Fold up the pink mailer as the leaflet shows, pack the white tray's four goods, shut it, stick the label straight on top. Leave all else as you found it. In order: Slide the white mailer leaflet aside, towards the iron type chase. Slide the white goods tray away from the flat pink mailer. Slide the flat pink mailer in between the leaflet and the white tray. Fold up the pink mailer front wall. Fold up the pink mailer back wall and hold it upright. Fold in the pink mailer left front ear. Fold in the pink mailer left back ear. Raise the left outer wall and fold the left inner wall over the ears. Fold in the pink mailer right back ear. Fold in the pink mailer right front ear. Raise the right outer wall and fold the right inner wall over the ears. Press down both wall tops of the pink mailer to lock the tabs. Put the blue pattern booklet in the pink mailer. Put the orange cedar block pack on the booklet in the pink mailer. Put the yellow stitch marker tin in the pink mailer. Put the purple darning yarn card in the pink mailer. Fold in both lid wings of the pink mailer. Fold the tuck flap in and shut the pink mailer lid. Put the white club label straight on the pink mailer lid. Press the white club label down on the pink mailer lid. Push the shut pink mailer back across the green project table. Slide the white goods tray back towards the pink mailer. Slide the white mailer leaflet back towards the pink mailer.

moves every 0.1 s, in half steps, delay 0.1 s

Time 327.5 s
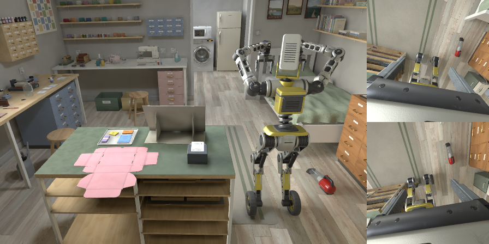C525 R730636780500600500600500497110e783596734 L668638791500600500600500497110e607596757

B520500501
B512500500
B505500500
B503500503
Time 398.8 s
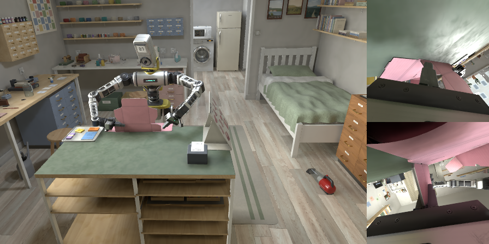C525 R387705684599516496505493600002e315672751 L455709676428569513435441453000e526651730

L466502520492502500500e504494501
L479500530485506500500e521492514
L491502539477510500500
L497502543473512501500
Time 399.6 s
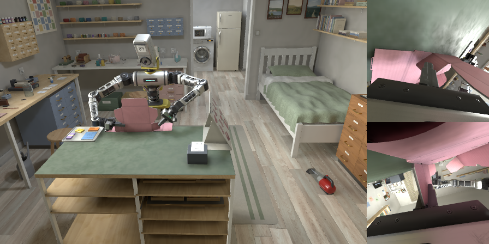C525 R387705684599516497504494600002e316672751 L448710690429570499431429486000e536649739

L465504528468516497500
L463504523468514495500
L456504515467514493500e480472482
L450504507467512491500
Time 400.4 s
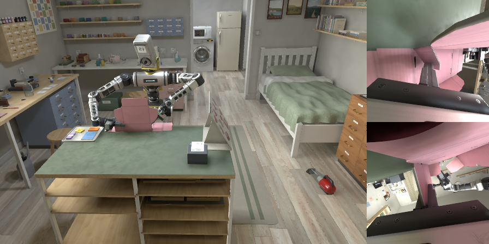C525 R387705684599516497504494600002e315672751 L429711694437574475423442526000e523635729

L463502461468496495500
L475502464473496499500
L487500473481498501500
hold
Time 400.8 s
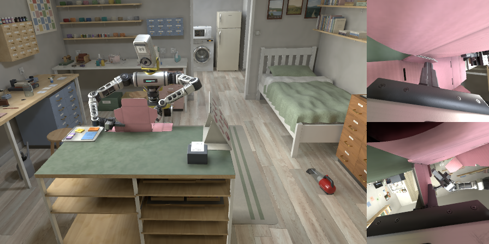C525 R387705684599516496505493600002e315672751 L423711687439568461421449535000e520645727

hold
L499500498
hold
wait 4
L501500502502500501500
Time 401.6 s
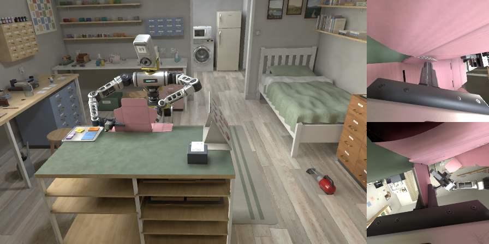C525 R387705684599516496505493600002e315672752 L423711687439568460421449535000e520646727

L508500510508500500500
L517500521516502500500
L528500533526502503500
L539500540532502505500e516446517
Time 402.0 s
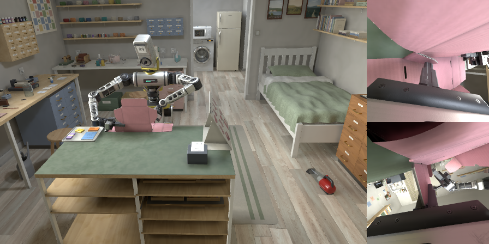C525 R387705684599516496505493600002e315672752 L426711690438571466422446531000e522639729

L544498529529502506500e529474523
L543498516525502509500e548520530
L545502510524500511500e558552537
L547502503528496512500e552556537
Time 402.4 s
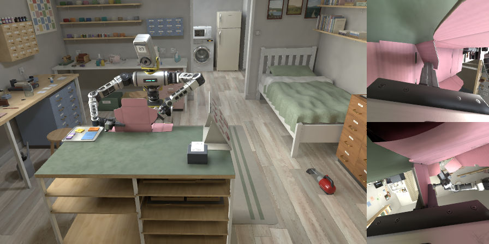C525 R387705684599516496505494600002e315672751 L435710696433572482425436520000e532641735

L546498498530490510500e537540531
Re501498498 L540498505529484506500e527512524
L535498510527478499500
L532500511526476495500
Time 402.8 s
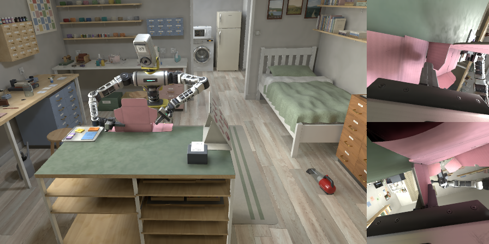C525 R387705684599516496505494600002e315672751 L445710697430571491429430498000e538644741

L532498513526476495500
L534500513526474495500
L534500513526474495500
L532498513526476495500
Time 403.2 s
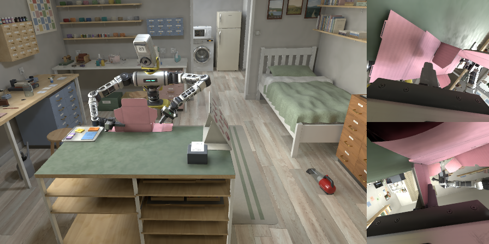C525 R387705684599516496505494600002e315672751 L452710699435575492429436471000e541641745

L532498513526476495500
L532500513526476495500
L532498513526476495500
L534498513526474495500
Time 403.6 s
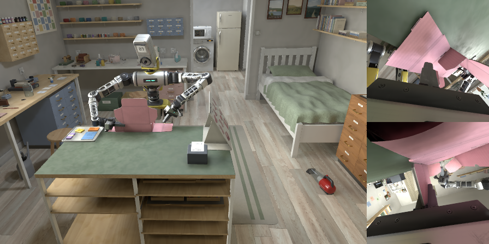C525 R387705684599516496505494600002e315672751 L459709703439579496434447447000e544639748

L533498515526474495500
L533500515526476495500
L543510518524478496500
L561528527518484497500e532528548
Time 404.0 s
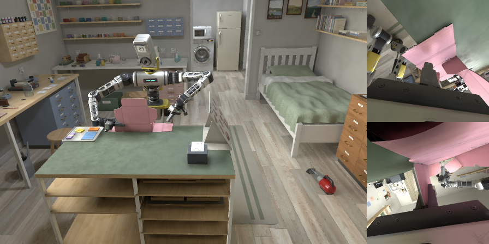C525 R387705684599516496505494600002e315672751 L467709706442582501445461426000e547638753

L566538533511490499500e533540555
L551534526e523530544
L531524515
L517512507
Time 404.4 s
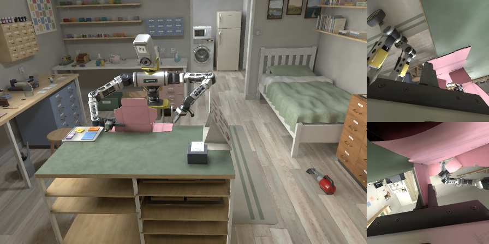C525 R387705684599516496505494600002e315672751 L479716712442582502450467420000e553644763

L508506502501500498500
hold
hold
L495514496
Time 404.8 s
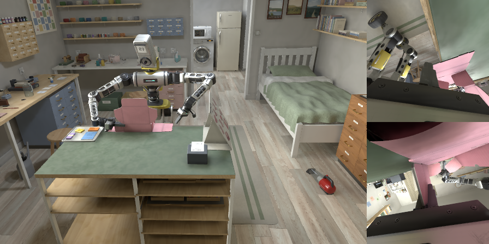C525 R387705684599516496505494600002e315672751 L480717713443582502450467420000e553644764

L491530495
L487538494500502500500
L485534496
L482522497
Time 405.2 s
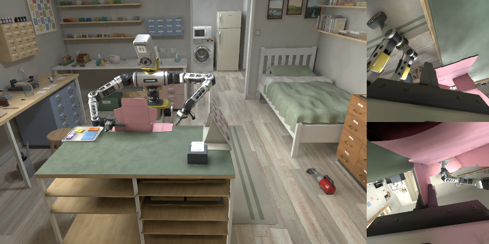C525 R387705684599516496505494600002e315672751 L478723712443582503449467421000e551646759

L484506498
L490488499
L494476500
L494460498
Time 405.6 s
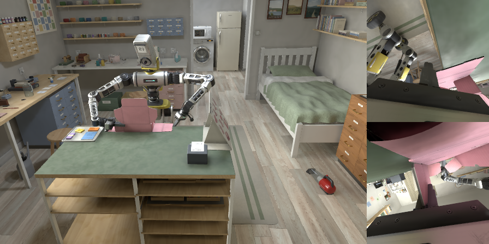C525 R387705684599516496505494600002e315672751 L476723712443582503449467421000e550646758

L490448497
L481438495
L472434494e495472495
L462434494501500498500
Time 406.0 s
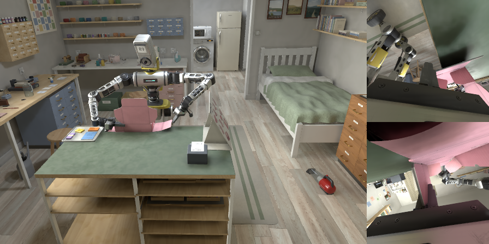C525 R387705684599516496505494600002e315672751 L473712712443582503449467421000e551641759

L454442494501500498510
L446450493500496500509
L445458495499490504523
L454470502498480508500
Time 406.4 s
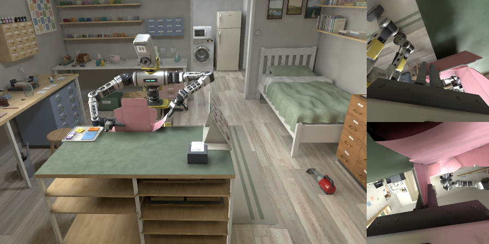C525 R387705684599516496505494600002e315672751 L463699710444583501450467420008e547636754

L463480504495470509540
L467492506498466508519e497482503
L469500508503464505522
L469504508506464500500e486480484
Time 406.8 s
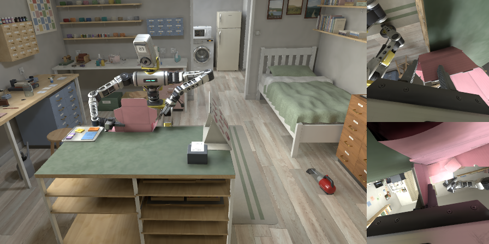C525 R387705684599516496505494600002e315672751 L455696712441580487471464411065e547632754

L469506508505464495517e480486474
L466510511503466490500e466478459
L465512515500468484517e448468446
L465510515497470481500e434466438
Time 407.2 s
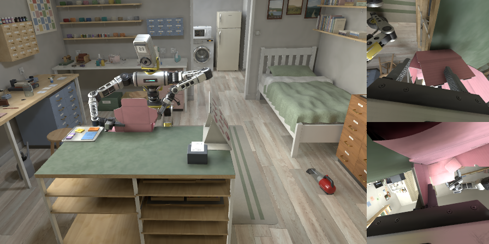C525 R387705684599516496505494600002e315672751 L448698714450583475493467406101e539627746

L465510513495472480500
L465512507493474479500
R499512502 L466514497489478478486
R499512502499500502500 L469510485484490481500
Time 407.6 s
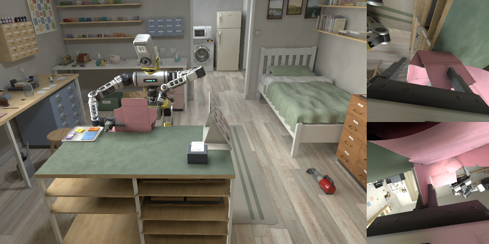C525 R387705684599516496505494600002e315672751 L441700717470588462506462407104e520622732

L473504478482504483483
L477502477485514479500
L479502480489522478500
L481504486499528481500e465476499
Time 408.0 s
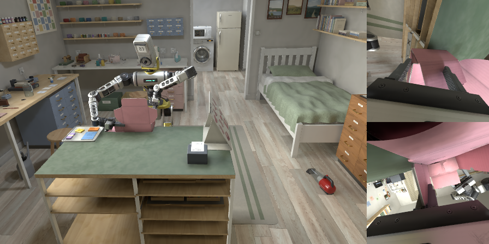C525 R387705684599516496505494600002e315672751 L436701713482586453496451413081e507619727

L485508494509530482500e477480502
L485508496513530483500
L484510498517528484497
L488512497523522486500
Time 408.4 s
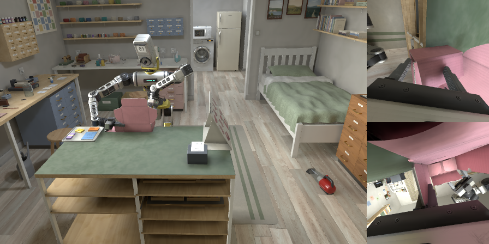C525 R387705684599516496505495600002e315672752 L433702712486591461472459413081e502616727

L492514498527516487500
L494512498523510492500
L496510499518506497500
L499506498511502499500
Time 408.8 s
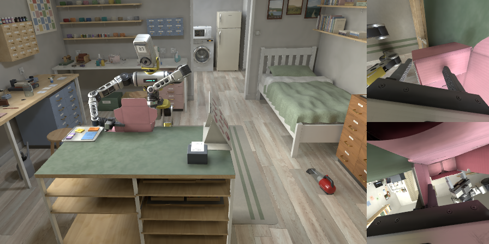C525 R387705684599516496505495600002e315672752 L432704712491597478460477411078e500618726

hold
hold
L501504498502500501517
hold
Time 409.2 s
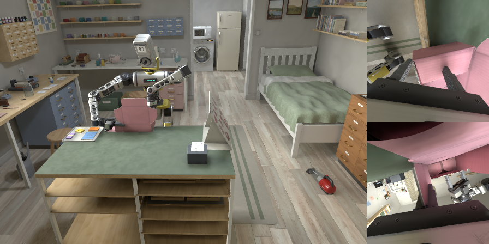C525 R387705684599516496505495600002e315672751 L431704712492598481459479411078e500618725

hold
hold
L501502498500502500500
L504502495503510497500
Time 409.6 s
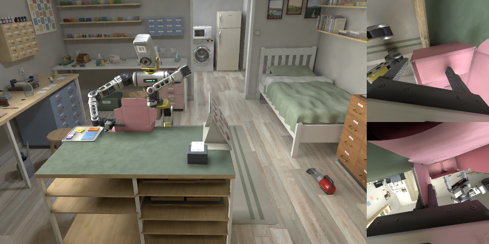C525 R387705684599516496505495600002e315672752 L431704712492598481459480411095e501619725

L506502493507518491500
L511502489509530484503
L514502485508542479500
L515504481500546479500
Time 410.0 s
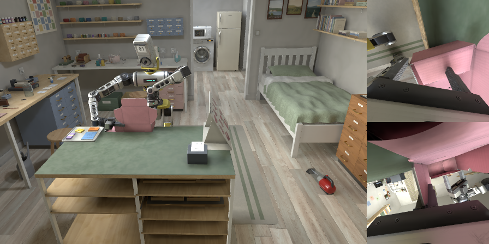C525 R387705684599516496505495600002e315672752 L433704711497599486443487419098e500620725

L515506481490546483492e487492501
L510506478483546485500e487486503
L506506479481548486485
L498506477480548488500
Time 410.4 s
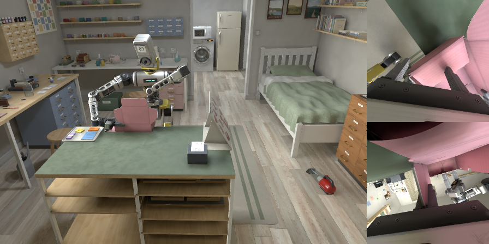C525 R387705684599516496505495600002e315672752 L436705706503597477417489445079e497618725

L496508476478546490485
L490512475475544491500
L487520478475544491486
L487528478474542489500
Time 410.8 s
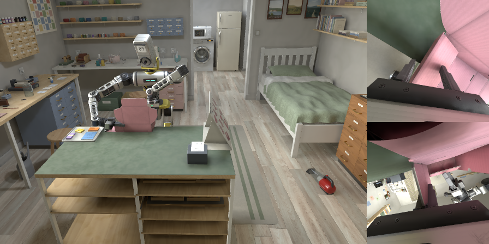C525 R387705684599516496505495600002e315672751 L434706702499592460403489479050e495617725

L491536479473538486489
L497538482477526485500
L500536485482514489495
L503524490491504493500
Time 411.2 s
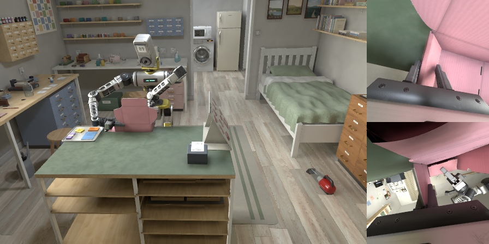C525 R386705684599515495505495600002e315672752 L434713698497583445400499504034e489621723

L501514496498500499494
L505506497500500500500
L507504496500500500490
L513504497500498500490
